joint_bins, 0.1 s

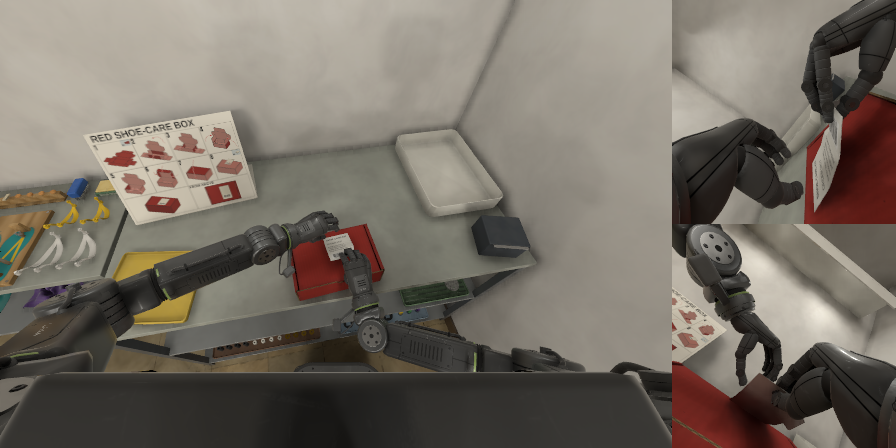R joints 10 30 -76 99 87 61 -61, 413 -20 132, 84 27 -47, 46 8 88, 0, tips 13 34 103, 17 42 105, 4 43 104, -10 40 101, -23 40 91. L joints 34 41 -71 99 50 -7 -16, 485 20 132, 42 -39 -82, -31 79 -53, 30, tips 13 -18 104, 18 -61 105, 3 -60 105, -10 -61 102, -23 -63 92. Torso joints 855. Base. Head 0 56. Camera 124 0 713, 56 0 -83, 0 -100 0

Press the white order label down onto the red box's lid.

127 126 127 122 125 130 132 0 128 128 128 128 128 128 128 128 128 128 128 128 128 128 128 127 120 129 121 125 128 127 94 128 128 128 128 128 128 128 128 128 128 128 128 128 128 128 128 128 128 128 128 128
